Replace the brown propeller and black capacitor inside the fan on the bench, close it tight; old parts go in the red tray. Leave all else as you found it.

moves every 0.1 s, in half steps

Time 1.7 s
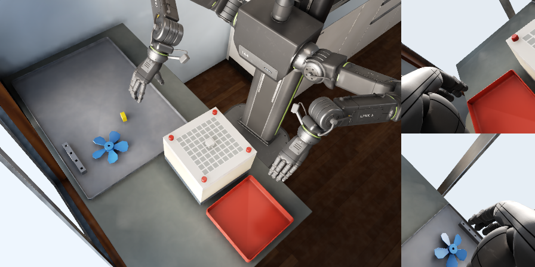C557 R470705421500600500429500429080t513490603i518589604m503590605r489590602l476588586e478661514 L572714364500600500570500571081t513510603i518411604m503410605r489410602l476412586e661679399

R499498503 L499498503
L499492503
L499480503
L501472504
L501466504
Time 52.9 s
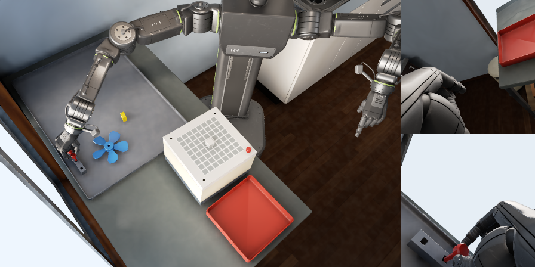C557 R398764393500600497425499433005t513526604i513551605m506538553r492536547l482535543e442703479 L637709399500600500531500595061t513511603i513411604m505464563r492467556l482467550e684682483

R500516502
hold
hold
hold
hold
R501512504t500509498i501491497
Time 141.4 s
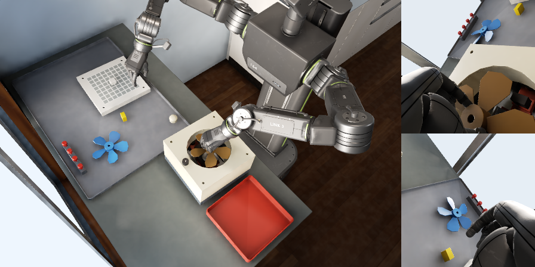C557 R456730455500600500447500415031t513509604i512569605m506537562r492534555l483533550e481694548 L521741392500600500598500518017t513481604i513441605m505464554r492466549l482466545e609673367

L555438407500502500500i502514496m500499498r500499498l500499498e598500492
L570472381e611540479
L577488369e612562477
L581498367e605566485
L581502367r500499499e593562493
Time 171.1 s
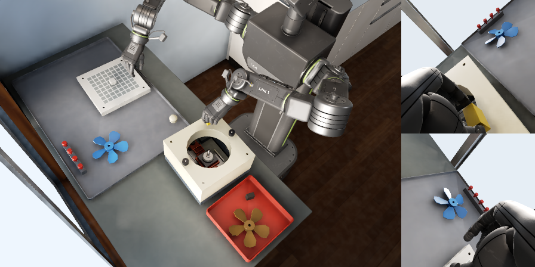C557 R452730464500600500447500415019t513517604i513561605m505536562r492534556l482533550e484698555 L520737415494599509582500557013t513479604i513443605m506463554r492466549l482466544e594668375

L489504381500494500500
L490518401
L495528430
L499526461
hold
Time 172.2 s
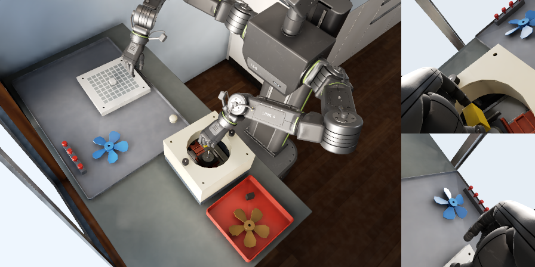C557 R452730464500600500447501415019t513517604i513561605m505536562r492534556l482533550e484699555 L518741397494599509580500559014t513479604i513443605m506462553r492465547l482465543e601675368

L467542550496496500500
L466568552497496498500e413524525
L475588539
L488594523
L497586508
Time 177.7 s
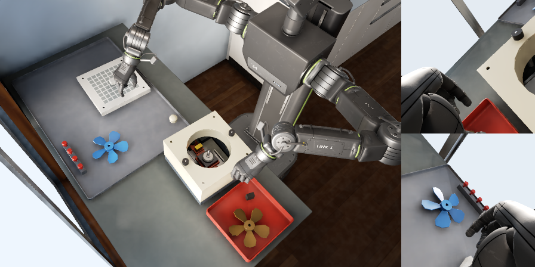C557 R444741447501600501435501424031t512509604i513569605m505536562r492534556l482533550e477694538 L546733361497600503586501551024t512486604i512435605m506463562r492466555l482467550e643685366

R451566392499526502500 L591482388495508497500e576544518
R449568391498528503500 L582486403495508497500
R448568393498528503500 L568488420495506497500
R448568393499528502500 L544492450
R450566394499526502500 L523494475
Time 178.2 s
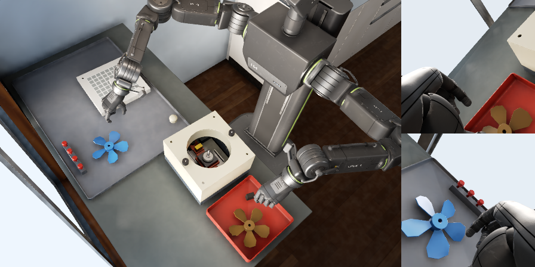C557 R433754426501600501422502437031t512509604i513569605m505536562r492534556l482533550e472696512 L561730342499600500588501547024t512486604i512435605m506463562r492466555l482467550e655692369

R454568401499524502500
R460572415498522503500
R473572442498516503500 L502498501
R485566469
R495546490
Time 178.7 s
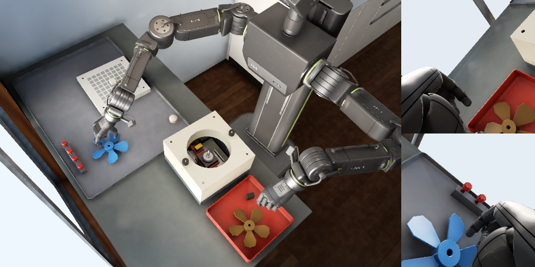C557 R425768410501600501415501448031t512509604i513569605m505536562r492534556l482533550e476706490 L562730340500600500588500547024t512486604i512435605m506463562r492466555l482467550e656693369

R498526499e505514484
Re502504489
hold
hold
hold
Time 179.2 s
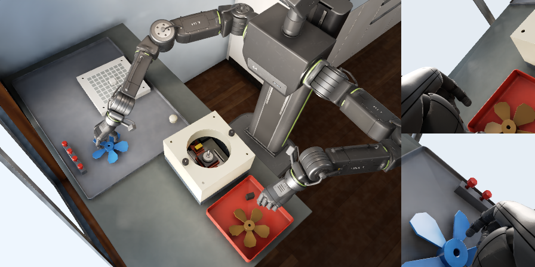C557 R425772410500600501414500448031t512509604i513569605m505536562r492534556l482533550e476707488 L562730341500600500588500547024t512486604i512435605m506463562r492466555l482467550e655693369

hold
hold
hold
R500498504 L498498506
hold
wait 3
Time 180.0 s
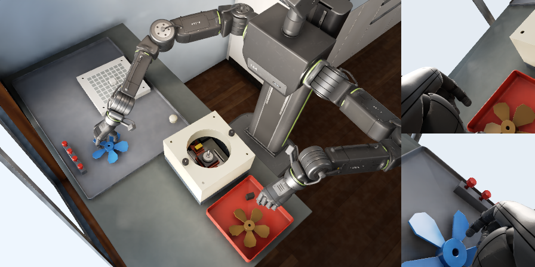C557 R425771410500600500414500448031t512509604i513569605m505536562r492534556l482533550e476707489 L561730341500600500588500547024t512486604i512435605m506463562r492466555l482467550e655693369

R502512504t500503500i500498500 L501498503
R504524505500498500500t500509500i500492500
R504524505t500513500i500488500
Rt500511500i500488500
Rt500502499i500497499
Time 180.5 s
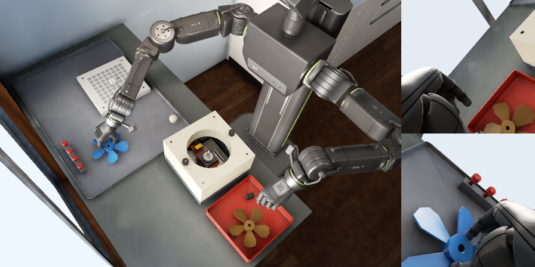C557 R425774410500600500415500447018t512518605i512561606m505536562r492534556l482533550e476709489 L561730341500600500588500547024t512486604i512435605m506463562r492466555l482467550e655693369

Rt501507498i501493498m500500498r500500498l500500498
Rt502512497i502487496m500500497
Rr500500497l501500498
Rt502514497i502485497m500500497l501501498
R502496501t501514497r500500498
R502472501m500500497r500500498l500500498
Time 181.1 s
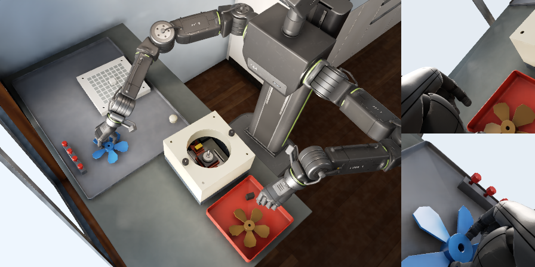C557 R425775410500600501415500447017t512519604i513560605m505536558r492534552l483534547e476709489 L561730341500600500588500547024t512486604i512435605m506463562r492466555l482467550e655693369

R506440502r500500498l500500498
R524406499t501510498i501491498m500500497r500500498e495444516
R548386495t501506499i500495499r500500498l500500498
R573380490500498500500t501507499i500494499m500501498r500501498l500501499
R591382488t501508499i501492498l500501499
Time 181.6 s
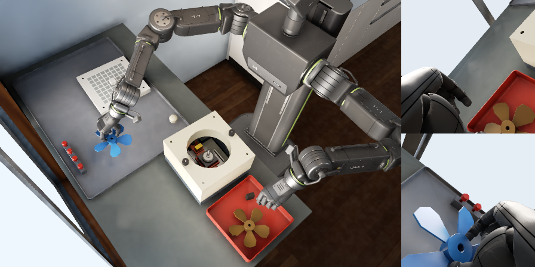C557 R433756409500600500415500447017t513518604i513560605m505537554r492534549l482534544e475699492 L561730341500600500588500547024t512486604i512435605m506463562r492466555l482467550e655693369

R602386485501496498500t501510498i501490498m500501499l500501499
R610392485501496498500t501511498i502488498r499501499
R618406483501496498500t501513497i502487497e513442499
R628424483501496498500t501515497i502486497m500500499e516444489
R639448480500494500500i501486496r500501499e519452479
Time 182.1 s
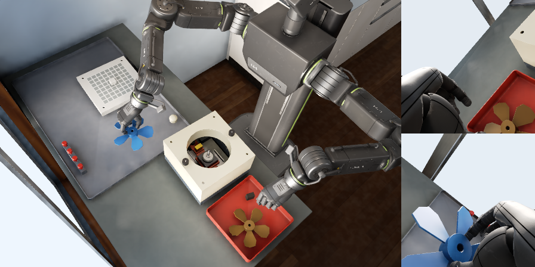C557 R455737405500600500416500445017t513519604i513559605m505538553r491535548l482535543e476687494 L561730341500600500588500547024t512486604i512435605m506463562r492466555l482467550e655693369

R647468478t501516496i501485496e524452470
R650484478500494500500e530448460
R652494479501494498500e541436451
R652498479e549438443
R653500480501494498500e559436438
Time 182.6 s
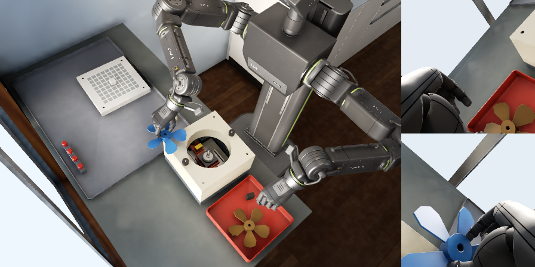C557 R484735400499600500419500442017t513519604i512559605m505538553r492536547l482535543e483676487 L561730341500600500588500547024t512486604i512435605m506463562r492466555l482467550e655693369

R652500479e564442434
R649500479501494498500e575440432
R646502480e576452430
R638510482501494498500e571470431
R606528487
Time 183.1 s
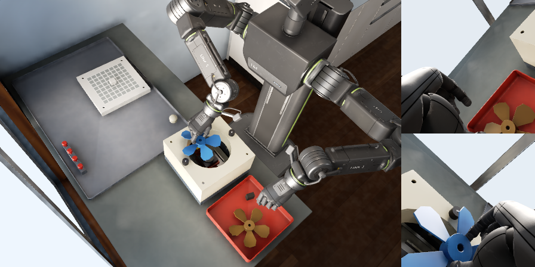C557 R513735395500600501421500439017t513519604i512559605m505538553r492536547l482535543e497665474 L562730341500600500588500547024t512486604i512435605m506463562r492466555l482467550e655693369

R566542493
R532540499
R511524502498500499500t500511498i502489498
Rt499507499i501493499
Rm500500501r500500501
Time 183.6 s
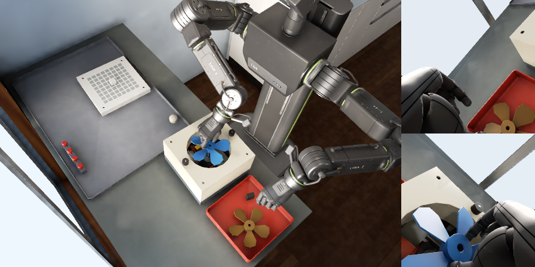C557 R519741394500600501421501439017t512519604i513560606m505538553r492536547l482535543e500667468 L561730341500600500588500547024t512486604i512435605m506463562r492466555l482467550e655692369

Rt500507499l500500501
Rm500500502
hold
hold
R498498503
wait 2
R498506506497500498500
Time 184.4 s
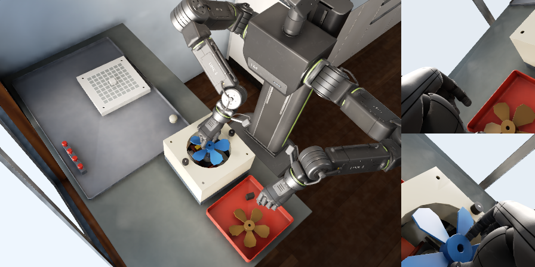C557 R519741394500600501421501439018t512518605i513560606m505538555r492536548l482535544e500667468 L562730341500600500588500547024t512486604i512435605m506463562r492466555l482467550e655693369

R497514508492500497500
R497522508492500497500
R498526506
R500528504
R501530503
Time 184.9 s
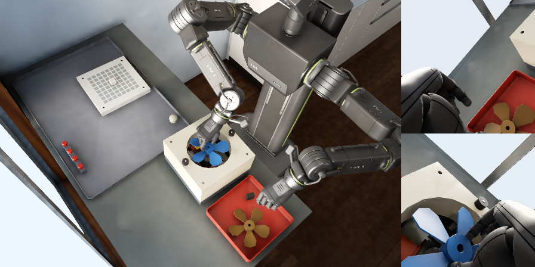C557 R519746395502600497421499439018t512518605i513560606m505538555r492536548l482535544e498669468 L561730341500600500588500547024t512486604i512435605m506463562r492466555l482467550e655693369

R501534503e501516487
R501538503e503518485
R501538503e503518485
R501534503
R501528503
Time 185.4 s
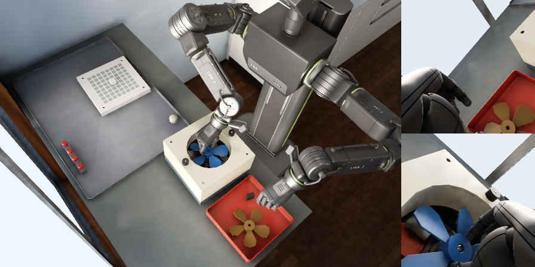C557 R519753395502600497421500439018t512518605i513560606m505538555r492536548l482535544e498672466 L562730341500600500588500547024t512486604i512435605m506463562r492466555l482467550e655693369

R501518503
R500510504
R500504504
hold
hold
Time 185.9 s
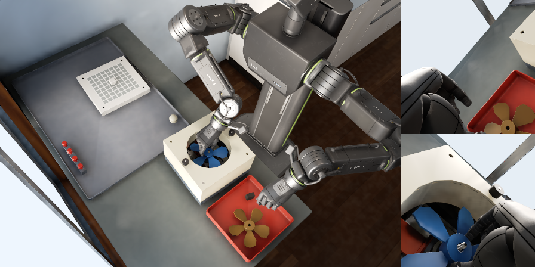C557 R519755395502600497421499439017t512519605i513560606m505538555r492536548l482535544e498674465 L562730341500600500588500547024t512486604i512435605m506463562r492466555l482467550e655693369

Rt501506499i500494499
R501500503t500502500i500498500
Rt500499500i500501500
R501498503t500498500
R501490503t500498500i500502500
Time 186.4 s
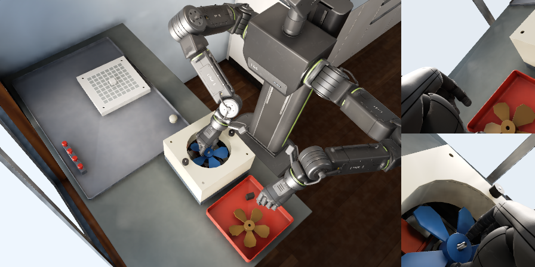C557 R519755395502600497421499439019t512517605i512561606m505538555r492536548l482535544e498674465 L561730341500600500588500547024t512486604i512435605m506463562r492466555l482467550e655693369

R501482503t500497500i500503500
R501468503t500495500i500506500m500500501r500500501l500500501
R500454504t500490500i500510500m500499504r500499504l501498502
R496438507t501492500m500499506r500500503l500499502e501466524
R491426513500498500500r500501503l501498503e497460534
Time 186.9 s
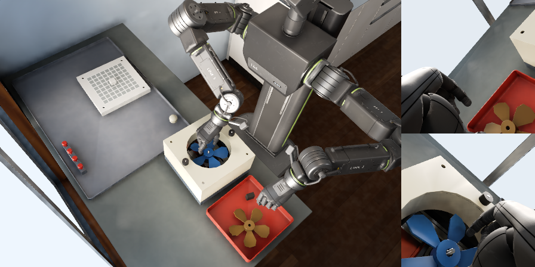C557 R519748395502600497421499439033t512508605i512571606m505536559r492535551l482533546e498670467 L562730341500600500588500547024t512486604i512435605m506463562r492466555l482467550e655693369

R485432524500488500500i500501500m500500503r500500502e485462550
R479444536500478500500m500500502l501499502
R471462545500466500500r500500501
R466478552500458500500r500500501l500500501
R462488559500452500500
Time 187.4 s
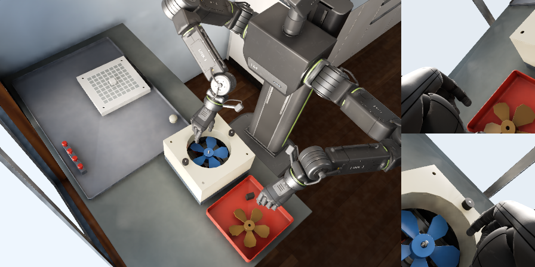C557 R514738402502600497434499425035t513507605i512572606m505536562r492535554l482532549e493665480 L561730341500600500588500547024t512486604i512435605m506463562r492466555l482467550e655693369

R459494564502450501500l500500501
R457496567502450501500r500499501e452514604
R457498567502450501500e459516604
R458502566500450500500l500501501e464520603
R458506566500450500500r500499501
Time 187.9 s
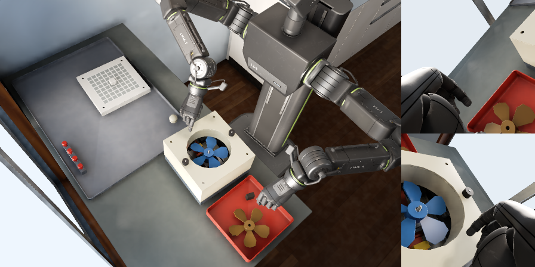C557 R506738414502600499460499408035t513506605i512572606m505536562r492534555l482532550e483668500 L562730341500600500588500547024t512486604i512435605m506463562r492466555l482467550e655693369

R459512564502450501500
R459518564501450503500
R457532567501450503500e472562591
R453546572499450502500e474576592
R452562574500450500500e476590589
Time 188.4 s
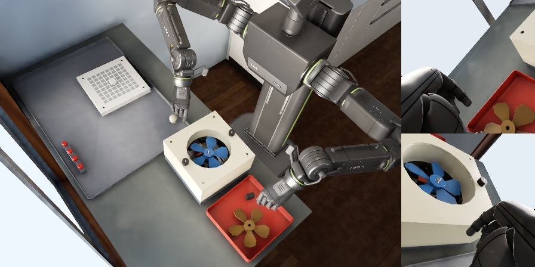C557 R497744428501600499497499400035t513506605i512572606m505536562r492534556l482533550e477677519 L562730341500600500588500547024t512486604i512435605m506463562r492466555l482467550e655693369

R451574573502450501500e482592579
R453582570501448503500
R457586567501450503500
R461584561501454503500
R468582553501460503500
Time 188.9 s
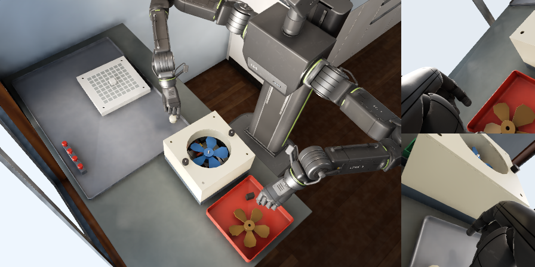C557 R488760441501600500530500404035t513506605i512572606m505536562r492534556l482533550e475694533 L561730341500600500588500547024t512486604i512435605m506463562r492466555l482467550e655693369

R479578536501472503500
R488572523
R495550511500492500500
hold
hold
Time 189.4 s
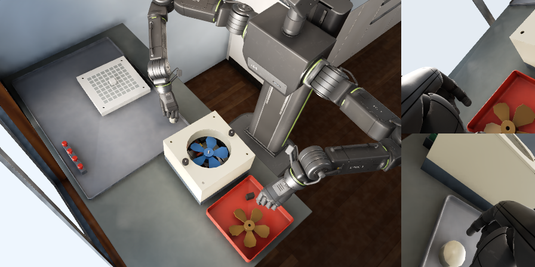C557 R485771445501600500539500408035t513506605i512572606m505536562r492534556l482533550e475701534 L561730341500600500588500547024t512486604i512435605m506463562r492466555l482467550e655693369

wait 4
R502500501
R503500499
hold
hold
hold
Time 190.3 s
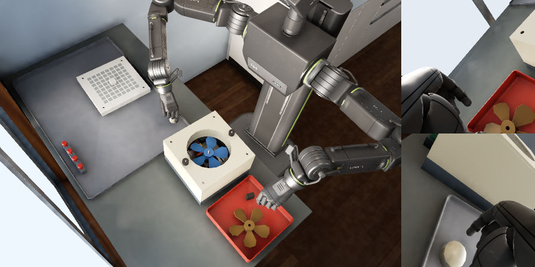C557 R486772445500600500539500408035t513506605i512572606m505536562r492534556l482533550e475701534 L561730341500600500588500547024t512486604i512435605m506463562r492466555l482467550e655693369

R502514501t500502500i500499500
R502528501t500508500i500493500e496504483
R500532500t500511500i500490500
R500528500t500511500i500489500
Rt500510500i500494500
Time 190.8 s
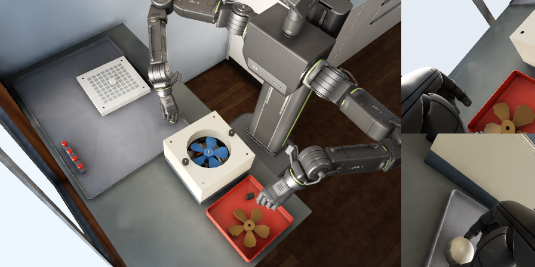C557 R486776444501600500539500408019t513517605i512561606m505536562r492534556l482533550e474701532 L561730341500600500588500547024t512486604i512435605m506463562r492466555l482467550e655693369

R501508503t500503500i500493500
Rt500501499i501494499
Rt501506498i502488497m500500498r500500498l500500498
Rt501514496i502485495m500500497
Rt502516496r500500497l501500498
Rt502517496i502486496m500500497l501500498
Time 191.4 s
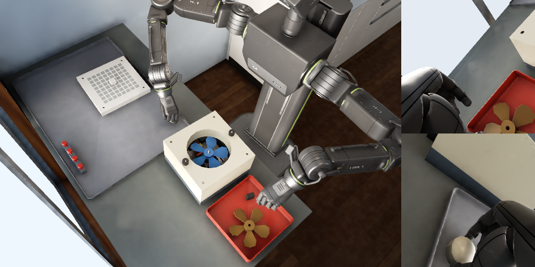C557 R486777445500600501539500408016t513518604i513557605m506537559r492534553l482533548e474702532 L561730341500600500588500547024t512486604i512435605m506463562r492466555l482467550e655693369

R502494501r500500498
R504470498t501515497m500500497r500500498l500500498
R507438493r500500498l500500498
R518410476500488500500
R530392460500474500500t502515496m500500498r500500498l500500498
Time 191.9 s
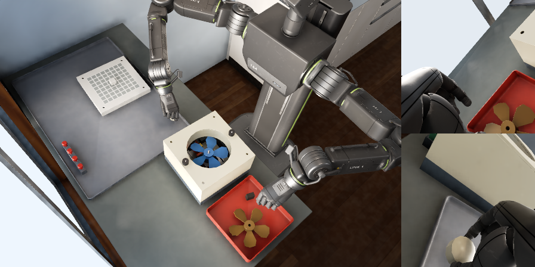C557 R486772444500600500539500408016t512518604i513558605m506537556r492533551l482533546e475699533 L561730341500600500588500547024t512486604i512435605m506463562r492466555l482467550e655693369

R541382443500464500500e494454444
R548378433500458500500
R554380423500456500500m500501498r500501499l500501499
R559386419500452500500
R561406416498450499500
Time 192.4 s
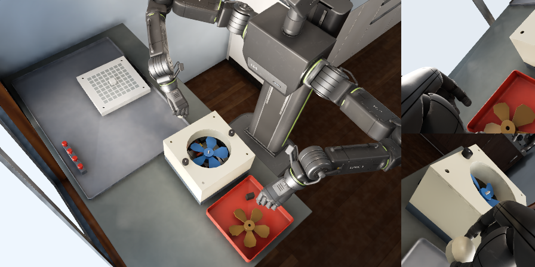C557 R494749432500600501561501421016t513518604i513558605m506537553r492534548l482534544e473691519 L561730341500600500588500547024t512486604i512435605m506463562r492466555l482467550e655693369

R560430418499450497500e507480386
R560456418499448497500r499501499l500501499e513490380
R559476419498448499500e520498373
R560488418498448499500
R561496416498448499500
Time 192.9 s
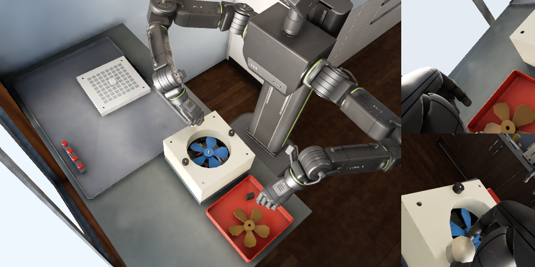C557 R507737413500600501587500450016t513518604i513558605m506538553r491535547l482535543e476688495 L561730341500600500588500547024t512486604i512435605m506463562r492466555l482467550e655693369

R561500416498448499500
R560504418498448499500e555524371
R554516428498454499500e558522385
R546532439500460500500
R530550460499474502500
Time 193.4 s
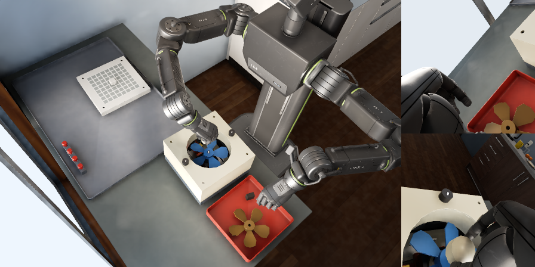C557 R518739397501600501598500482016t513519604i513558605m506538553r491535547l482535543e486693471 L562730341500600500588500547024t512486604i512435605m506463562r492466555l482467550e655693369

R519560479
R507548493
R502528501
hold
Rt503515497r500501499
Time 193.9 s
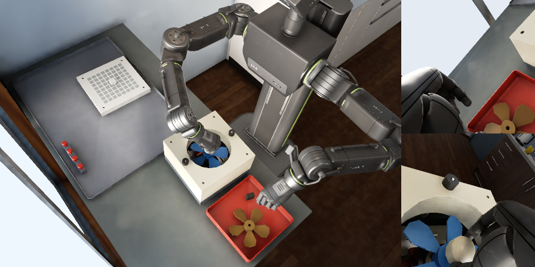C557 R520748394500600501599500488016t513519604i513558605m506538553r491535547l482535543e488698466 L561730341500600500588500547024t512486604i512435605m506463562r492466555l482467550e655693369

R501500503
hold
hold
hold
R500498504
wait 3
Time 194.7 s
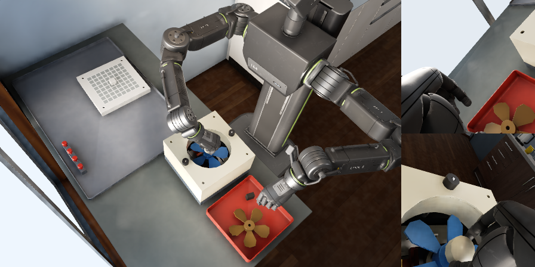C557 R520748394500600501599500488016t514518604i513558605m506538553r491536547l482535543e488698467 L562730341500600500588500547024t512486604i512435605m506463562r492466555l482467550e655693369

R502504501
R503510499
R503514499
R502516501
R499514502
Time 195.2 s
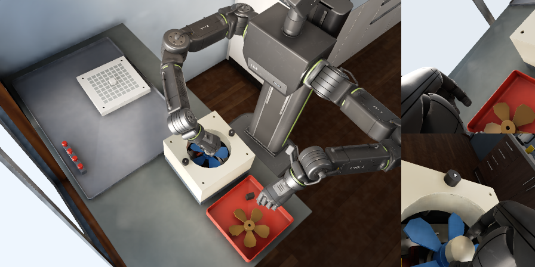C557 R520750393500600501599500488016t514518604i513558605m506538553r491536547l482535543e488699466 L562730341500600500588500547024t512486604i512435605m506463562r492466555l482467550e655693369

R499514502498508499500
R499508502500546500500e479486532
R498504503499592502500e463460562
R498502503499628502500
R498502503498644499500t500515496e485392564
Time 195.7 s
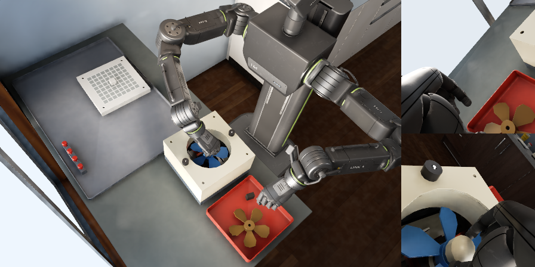C557 R520751393498600501582502444016t514518604i513558605m506538553r491536547l482535543e484695473 L562730341500600500588500547024t512486604i512435605m506463562r492466555l482467550e655693369

R499502502497646498500
R502502504497640498500e610292485
R500500504497614498500
R496500507497582498500t503517497i500489498
R491500506498558499500e632404457
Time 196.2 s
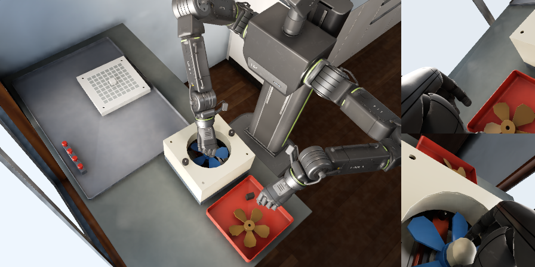C557 R520751393500600501517501401017t510517604i512556605m506538553r491536547l482535543e501661472 L562730341500600500588500547024t512486604i512435605m506463562r492466555l482467550e655693369

R493500507500544500500t507517497e596446469
R496502507500538500500e546478484
R497502505500536500500e498502499
R498502503500536500500t501516496i502486496
R498502503499536502500e461524508
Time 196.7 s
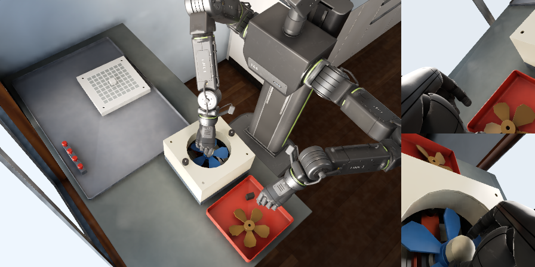C557 R519751394500600501491501400016t514519604i512558606m506538553r491536547l482535543e510655470 L562730341500600500588500547024t512486604i512435605m506463562r492466555l482467550e655692369

R498502503499544502500e459530505
R498502503499574502500t501514496e453546496
R498502503500608500500e457566477
R497502505500636500500e467584455
R498500506499648502500e498580437
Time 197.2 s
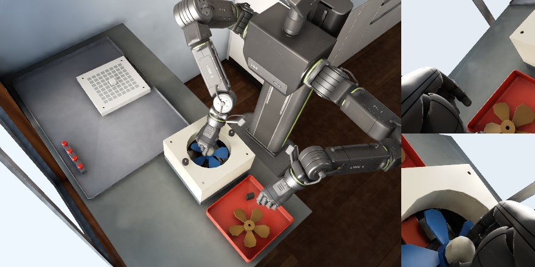C557 R519751394501600501435501424017t514517604i512557605m506538553r491536547l482535543e502664468 L562730341500600500588500547024t512486604i512435605m506463562r492466555l482467550e655693369

R500500507499652502500e523576424
R502500508501642503500e559542424
R503500509501604503500
R503500507
Rt501517497i502488497
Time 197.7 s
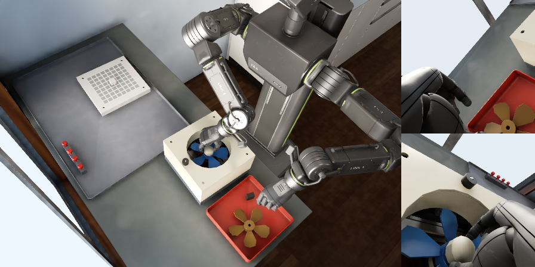C557 R519751394500600500401500488017t514518604i512557605m506538553r491536547l482535543e509673456 L562730341500600500588500547024t512486604i512435605m506463562r492466555l482467550e655692369

hold
R500500504500502500500
Rt501514497
R501500503500498500500t500507499i501494499
R503500502500494500500t500499500i499500500
R504500500500464500500t500499500i500501500e474510514
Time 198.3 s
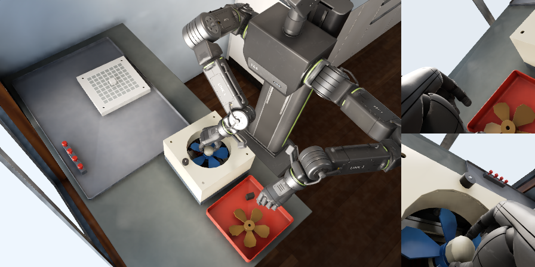C557 R519751394500600500401500489018t513517605i513558606m506538553r491536547l482535543e510673456 L562730341500600500588500547024t512486604i512435605m506463562r492466555l482467550e655692369

R503500502501422498500t500498500i500501500
R502500501501384498500t500498500i500501500
R501498503499362497500t500496500i501502500
R502498504498352499500t500496500i501505500m500499504r500500501l500499501e397534590
R502498504498350499500t499498500m500500505r500498505l500498505
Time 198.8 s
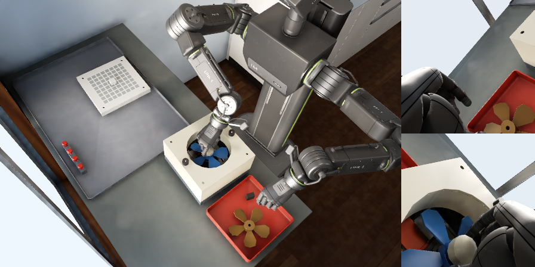C557 R520752394501600502440502420025t513513605i513564606m506537555r491536547l481534543e496674467 L562730341500600500588500547024t512486604i512435605m506463562r492466555l482467550e655693369

R501498506498352499500m500500506r500499504l500499503
R500498504497358498500m500500505r500499506l501498503
R498498503497366498500m500499504l501499503
R498496499495374497500r500500504l501500503
R497496498495378497500m500500502r500500502
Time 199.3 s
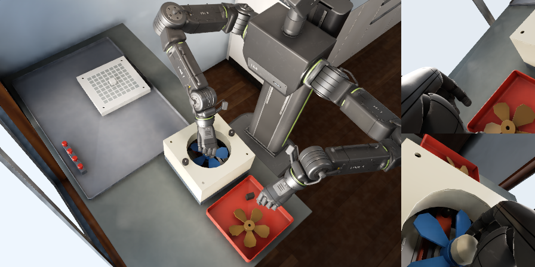C557 R520752395499600503522503402026t513513605i513566606m506536561r492534554l482532549e483683480 L562730341500600500588500547024t512486604i512435605m506463562r492466555l482467550e655693369

R497496498496372495500l500500501
R497498501498362496500l500500501
R501498503498354496500
R504498505499352494500e548558414 Le498498499
R505498503499384494500
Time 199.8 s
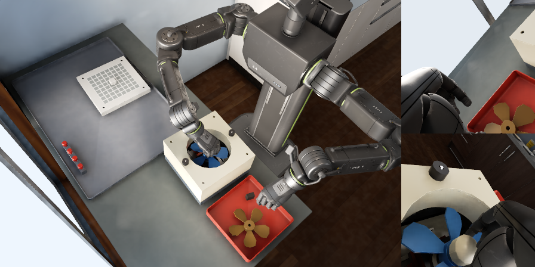C557 R519752394499600501594501467026t513513605i513566606m506537563r492534555l482533550e483703473 L561730341500600500588500547024t512486604i512435605m506463562r492466555l482467550e655693369

R503496502498430496500
hold
R500498504
hold
hold
